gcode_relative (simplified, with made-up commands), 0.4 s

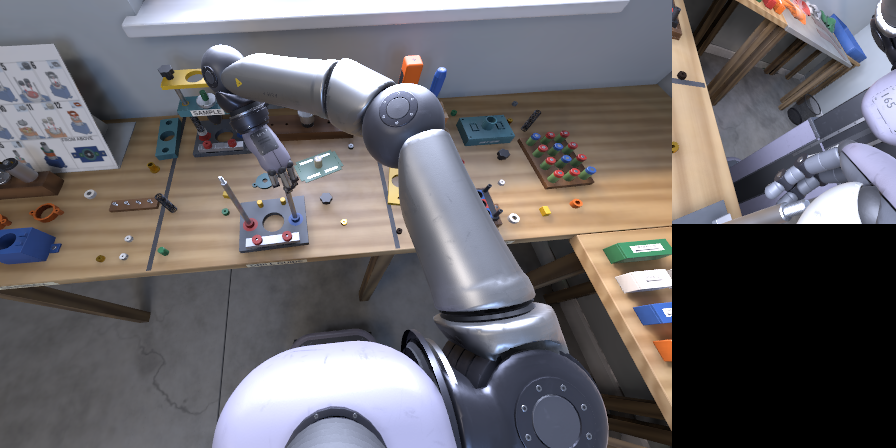R 445 65 184, 1 0 -100, -87 -49 -1, 23, tips 13 22 105, 20 58 106, 5 57 105, -8 34 55. Base. Head -6 63. Camera 115 -7 616, 45 -5 -89, -10 -99 0

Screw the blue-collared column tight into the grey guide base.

G91 G1 X0.2 Y-0.3 Z0.2 A0.1 B0.3 C43.0 S23.3
